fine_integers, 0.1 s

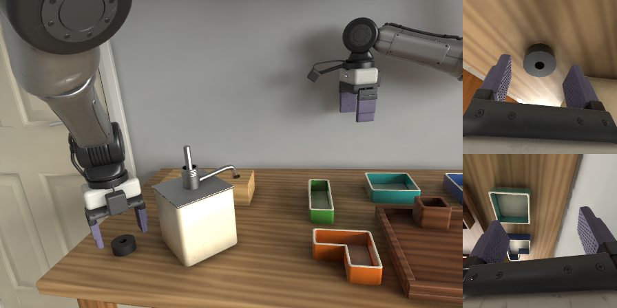R 321 -125 183, 0 0 -100, 83 -56 0, 94. L 439 437 43, -1 0 -100, -7 -100 0, 71. Base. Camera -122 543 361, 78 -53 -33, -58 -81 -8
32079,-12481,18301,27753,14702,17,9400,43940,43686,4260,31376,-1059,-95,7135,0,0,0

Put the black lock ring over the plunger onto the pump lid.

32113,-12470,18331,27755,14703,22,9400,43910,43689,2196,31346,-1060,13,5535,-7,-14,-1
